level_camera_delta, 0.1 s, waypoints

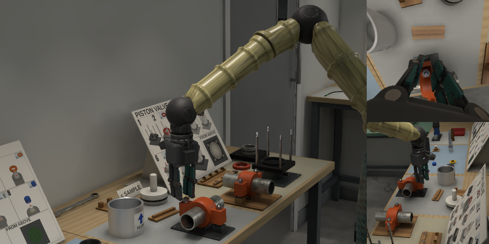R -14 583 1601, 0 100 0, 87 1 49, 27. Camera 683, 0 23 97, 100 2 0

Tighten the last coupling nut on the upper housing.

R492501486500397501500
